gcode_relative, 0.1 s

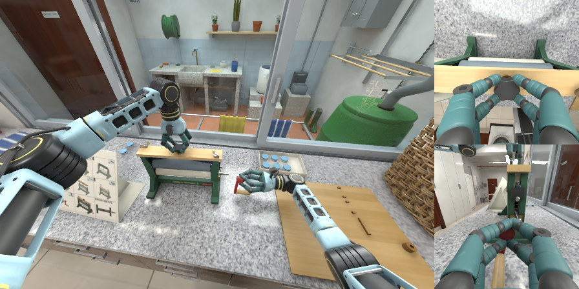R 517 -118 108, 10 100 1, 100 -10 1, 0, tips 20 3 127, 19 10 133, -19 5 129, -19 -6 129. L 572 143 255, -1 -1 -100, -7 -100 1, 17, tips 19 17 129, 19 -17 130, -19 -17 130, -19 18 130. Base. Camera 140 -2 633, 76 -1 -65, -2 -100 0

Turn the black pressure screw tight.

T2 G91 G1 X0.0 Y0.0 Z0.0 A0.0 B-0.2 C-12.6 S2.3
